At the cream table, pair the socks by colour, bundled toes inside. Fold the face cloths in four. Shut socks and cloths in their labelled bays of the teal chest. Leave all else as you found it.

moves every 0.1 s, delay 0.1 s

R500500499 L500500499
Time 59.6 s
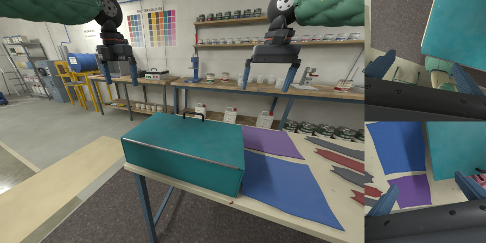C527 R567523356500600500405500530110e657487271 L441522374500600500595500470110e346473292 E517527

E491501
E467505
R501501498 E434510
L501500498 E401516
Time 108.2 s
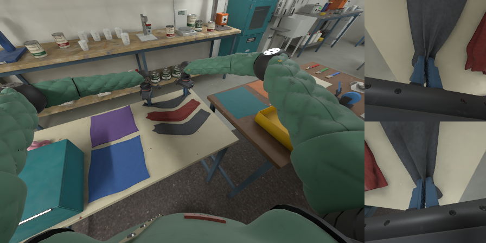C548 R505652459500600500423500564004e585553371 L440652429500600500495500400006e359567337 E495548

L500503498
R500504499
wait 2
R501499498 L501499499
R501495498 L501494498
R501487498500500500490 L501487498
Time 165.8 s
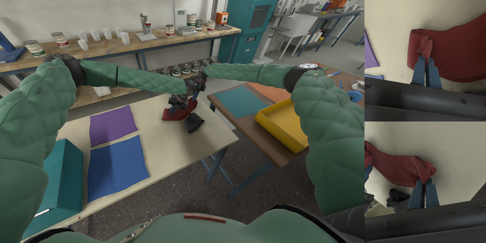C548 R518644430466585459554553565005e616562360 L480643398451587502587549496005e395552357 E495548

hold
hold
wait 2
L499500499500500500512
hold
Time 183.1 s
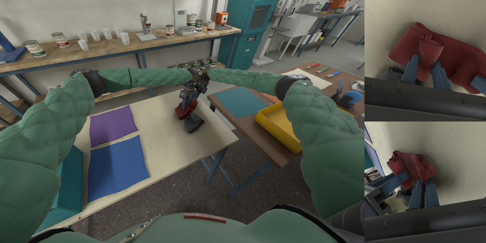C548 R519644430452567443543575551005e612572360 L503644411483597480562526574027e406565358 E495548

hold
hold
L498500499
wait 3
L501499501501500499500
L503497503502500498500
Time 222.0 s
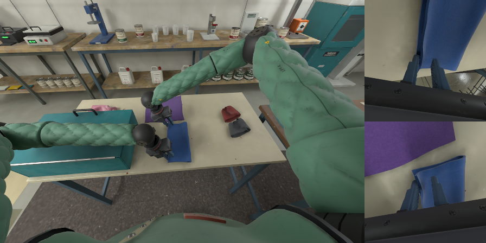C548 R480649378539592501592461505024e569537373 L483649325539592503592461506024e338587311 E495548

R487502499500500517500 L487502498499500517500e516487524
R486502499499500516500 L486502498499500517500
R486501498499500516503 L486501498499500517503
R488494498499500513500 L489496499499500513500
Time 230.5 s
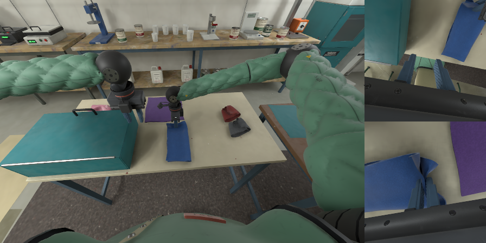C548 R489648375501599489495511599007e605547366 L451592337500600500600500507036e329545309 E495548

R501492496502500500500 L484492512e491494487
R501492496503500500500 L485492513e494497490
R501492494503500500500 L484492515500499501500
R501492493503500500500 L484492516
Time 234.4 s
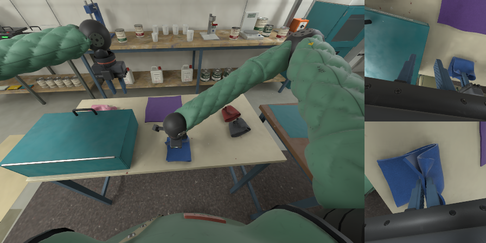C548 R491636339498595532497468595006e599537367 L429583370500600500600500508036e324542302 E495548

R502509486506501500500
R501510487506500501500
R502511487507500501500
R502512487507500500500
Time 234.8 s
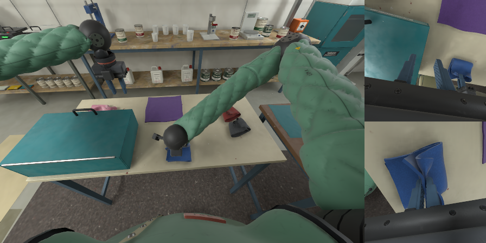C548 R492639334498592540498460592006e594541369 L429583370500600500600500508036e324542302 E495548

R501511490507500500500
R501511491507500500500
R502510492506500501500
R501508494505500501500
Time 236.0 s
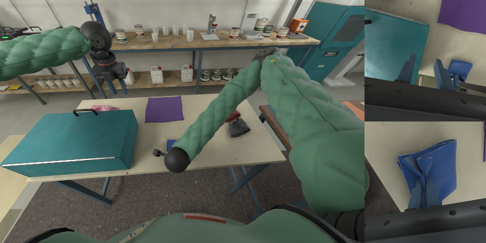C548 R492647328497585553498447585006e582552372 L429584370500600500600500508036e324542302 E495548

R501500500500501501518
hold
hold
hold
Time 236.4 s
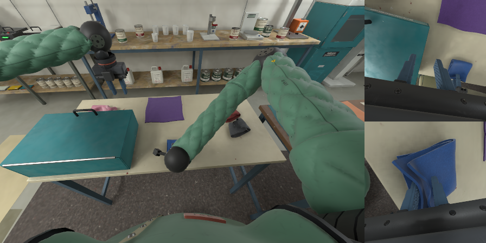C548 R492647328497585553500447585024e583552372 L429584370500600500600500508036e324542302 E495548

hold
R501500499
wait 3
R501501498498500499500
R501501497495500499500
R501501495492500500500
R501502493490500500500
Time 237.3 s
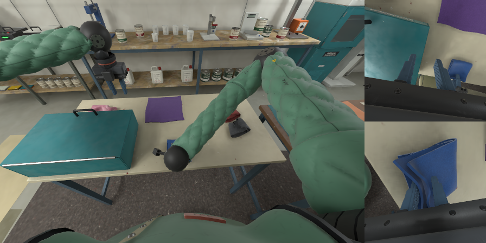C548 R492647327498587550499450587024e584551372 L429584370500600500600500508036e324542302 E495548

R501502491488499499500
R501502489486499499500e514495497
R501502487485500499500
R502503485484500499500
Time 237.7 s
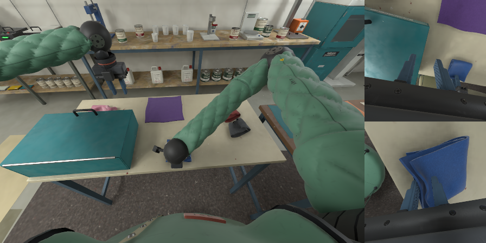C548 R492647324498594535498465594024e589550371 L429583370500600500600500508036e324542302 E495548

R502502484484500499500
R502502485485500499500
R501499488488500500500
R501494492491500500504e509496497
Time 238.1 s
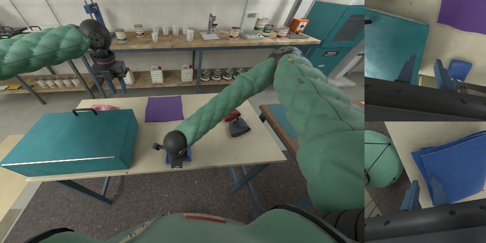C548 R493647318500599513498487599024e595550369 L429583370500600500600500508036e324542302 E495548

R502485495493500500500e508487498 Le502501502
R501477496495500500506e507482497
R501475497497501500500e506483497
R502477499498502500500e508483497
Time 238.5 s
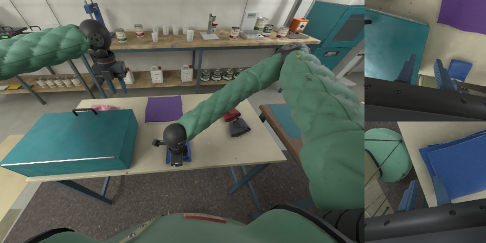C548 R493641315500600502498498600030e598546368 L429583370500600500600500508036e324542302 E495548

R503480503499503500500
R505482507500504500500
R508482511500505500500
R510482514500505500503
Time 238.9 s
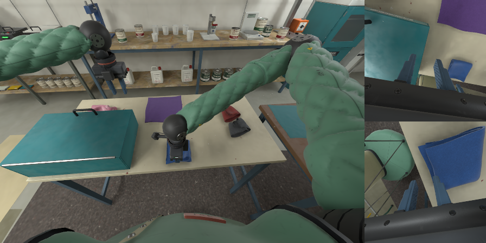C548 R494632317500600500502500600030e602540367 L429583370500600500600500508036e324542302 E495548

R512483518500505500500
R514484522500505500500
R516485526500505500500
R518486528500504500500e531487484
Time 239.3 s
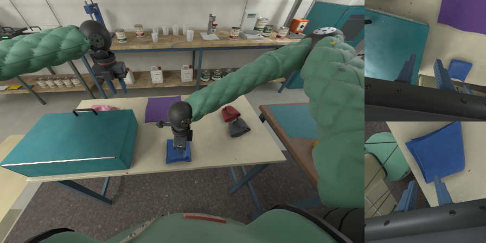C548 R498625325500600500509500600033e612535362 L429583370500600500600500508036e324542302 E495548

R519487532500504500500e531488483
R520488534500505500500e531491482
R520489534501505500503
R519492529501504500500
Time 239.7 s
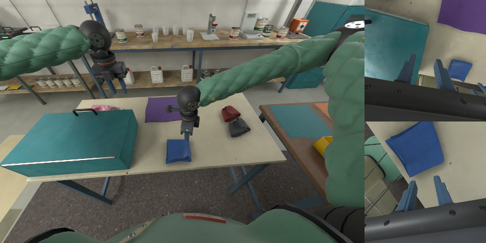C548 R506618338500600500516500599033e625530355 L429583370500600500600500508036e324542302 E495548

R514494523
R511497517500502499500
R505499508
R502500503
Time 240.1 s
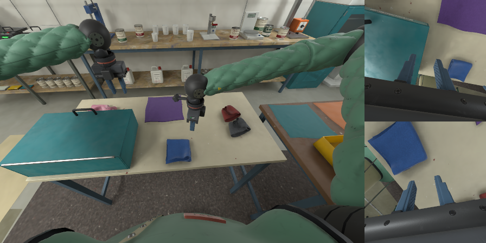C548 R512615349500600500520500598036e633528350 L429583370500600500600500508036e324542302 E495548

hold
hold
L501500499
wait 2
R500501498
hold
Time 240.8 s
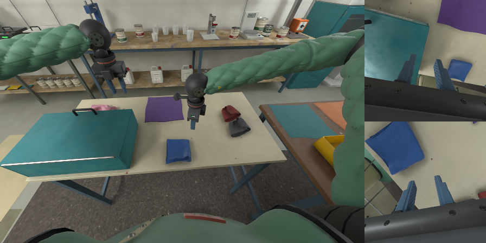C548 R512615350501600500521500598036e633528350 L429583371500600500600500508036e324542302 E495548

hold
hold
Le501494501
Le501487500
Le501481499
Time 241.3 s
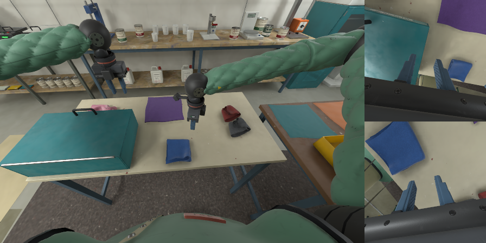C548 R512615349501600500521500598036e633528350 L429583370500600500600500508036e324541302 E495548

Le502478499
Le502479499
Le503478499
Le503479499
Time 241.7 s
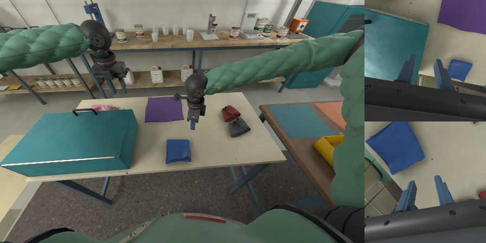C548 R512615349501600500521500598036e633529350 L429583370500600500600500508036e324533301 E495548

Le504478499
Le504478499
Le504479499
Le504484500
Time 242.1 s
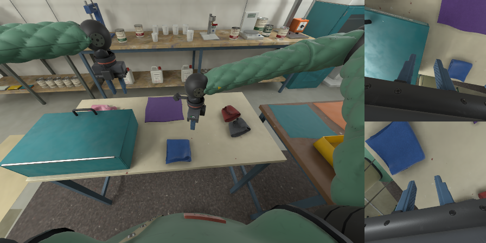C548 R512615349501600500521500598036e633529350 L429583371500600500600500508036e325523299 E495548

hold
hold
hold
R502499505500501501500
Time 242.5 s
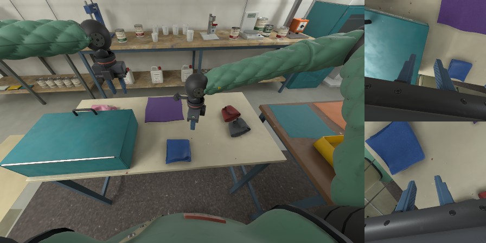C548 R512615349501600500521500598036e633529350 L429583371500600500600500508036e326519299 E495548

R505497513500503501500 L501501499
R507495522500506500500e506497496 L503501499
R509494529500508500500e506496495 L504501500
R509494535500509500500e505497496 L506501501
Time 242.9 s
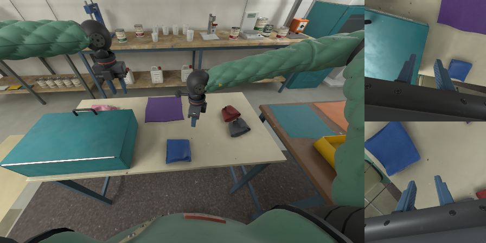C548 R514614355500600500525500597036e635528349 L429583371500600500600500508036e326519299 E495548

R509495540500510500500e502500498 L508502501
R507495541501511500500e500499500 L510502502
R506496541501511500500e497501502 L512504502
R504497540501511500500e495502504 L513504502500499500500
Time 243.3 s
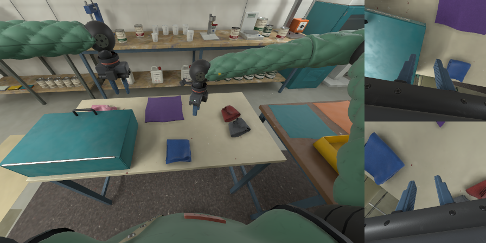C548 R517612371500600500539500592036e637527347 L432584372500600500600500508036e328519302 E495548

R502498539500511500500e492501506 L514504503
R501499539500511500500e491502507 L516505503
R500499540501511500500e489502508 L517505504
R499500540501511500500e485502510 L518505504
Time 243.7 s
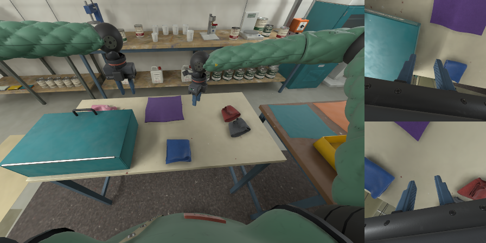C548 R518611388500600499553501585036e634528349 L438586373500600500600500509036e332518307 E495548

R497500539500511501500e483502511 L519506504
R495501537500512501500 L519508505
R493502538501513500500 L521510506
R489505539501514500500 L525513508
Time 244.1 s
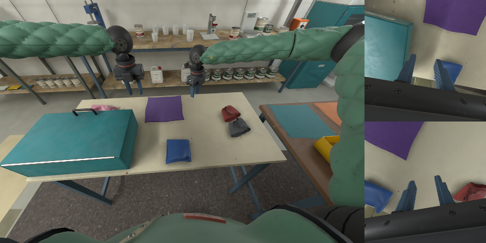C548 R517610406499600499567501574036e628528353 L445588375500600500600500509036e337518314 E495548

R486507541501515500500 L529517510e526503528
R484510541501516500500 L532521513e529504530
R482513540501516500500 L535525514
R482515537501515500500 L535527514
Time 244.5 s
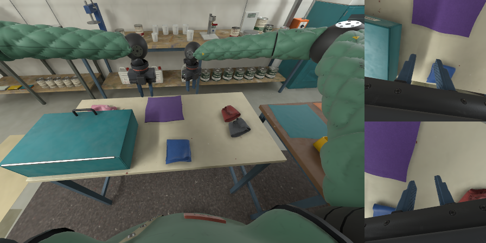C548 R511613423499600499582501558036e617531359 L457595380500600499600500509036e347519324 E495548

R482515534501515500500e463509516 L536528514
R483515528501515500500e464510515 L534528514501500500500
R484514523501514500500 L531528513
R486516519500512501500 L529528512501500501500
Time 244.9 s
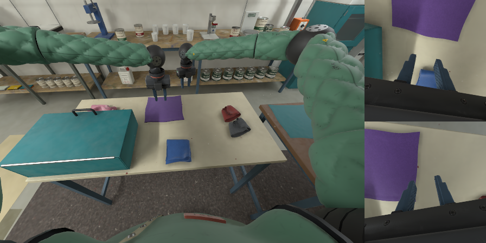C548 R504619438500600500592501538036e603534365 L472607386500600499600500509036e360524336 E495548

R488517516500509501500 L526529512e531514522
R489517514501508502500 L524529511500500501500e530514520
R488518513501507502500 L524532511500500501500e532517520
R489520512500507502500 L523533511501500502500
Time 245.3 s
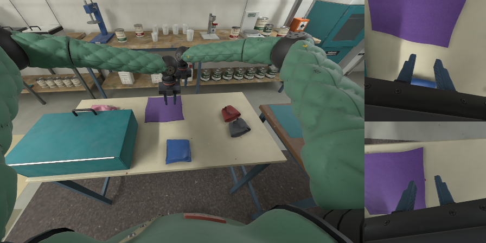C548 R498626445498600499597502524036e594540368 L483619392498600499600502509036e373530345 E495548

R489521510500507501500 L522533511
R491520507500507501500 L519531509500500501500
R492518503500506501500 L516528507500500501500
R495513501501504501500 L511521506
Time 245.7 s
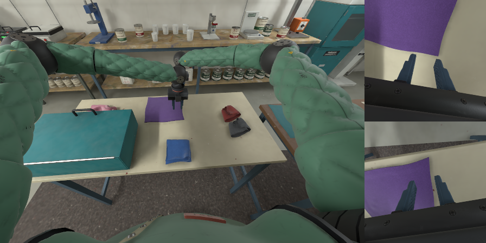C548 R494635450496600499599504514036e588546370 L492633396496600499599504509036e384537352 E495548

R497509499501503501500 L508514504e514507506
L504507501e510502504
Le505503502
hold
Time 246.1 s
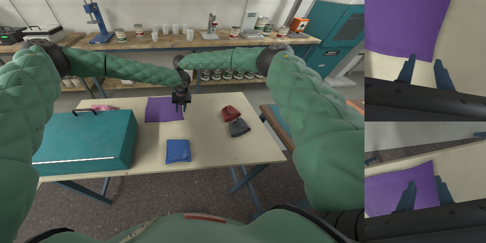C548 R492639450495600500599505509036e586548370 L496639398495600499599505509036e390540354 E495548

hold
hold
L499500499500500501500
hold
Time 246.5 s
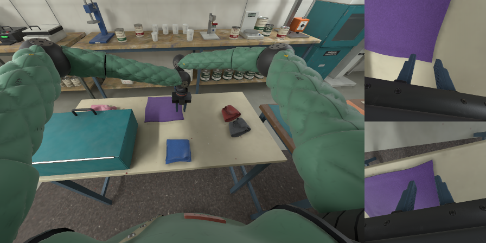C548 R492638450495600500599505509036e586548370 L496639398495600499599505509036e390540354 E495548

R499500499 L500500499
hold
hold
hold
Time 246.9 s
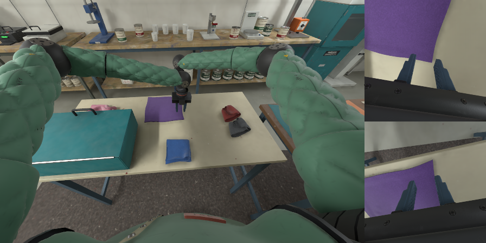C548 R492638451494600500599505509036e586548370 L496639398494600499599506509036e390540354 E495548

R500503499 L500503499
R501506499 L500506499
R501510499 L500510499
R501512499500500501500 L500512499
R500515499 L501515498
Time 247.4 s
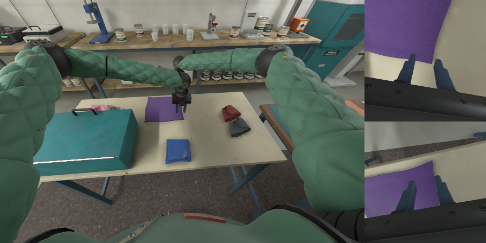C548 R492641451494600500599506509036e586550370 L496641398494600499599506509036e390541355 E495548

R501516499 L501516497
R501516499500500501500 L501516497500501501500
R501514499 L501513498
R501510499 L501510499
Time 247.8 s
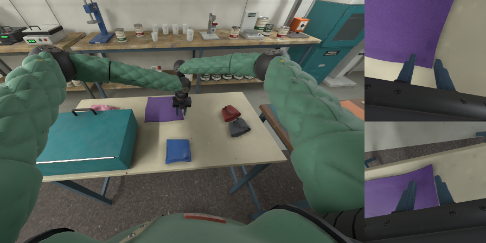C548 R492647451493600499599507509036e586554370 L497647398494600499599506509036e392545355 E495548

R500507499500500500500 L500507499
R500504499
hold
hold
